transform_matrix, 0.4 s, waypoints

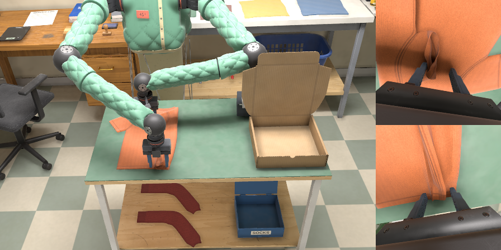R 916 54 19, 0 0 -100, 1 100 0, 56. L 612 -14 19, 0 1 -100, 0 -100 -1, 56. Base. Camera 2102 219 1165, -78 -2 -62, 0 100 -4
right matrix: -1.000 0.007 0.001 0.916 0.007 1.000 -0.005 0.054 -0.001 -0.005 -1.000 0.019; gripper: 0.056
left matrix: 1.000 0.001 0.001 0.612 0.001 -1.000 0.005 -0.014 0.001 -0.005 -1.000 0.019; gripper: 0.056
base: 0.000 0.000 0.000

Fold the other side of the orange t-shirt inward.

right matrix: -1.000 0.006 0.000 0.917 0.006 1.000 -0.007 0.044 0.000 -0.007 -1.000 0.018
left matrix: 1.000 -0.008 -0.006 0.612 -0.008 -1.000 0.000 -0.027 -0.006 0.000 -1.000 0.020
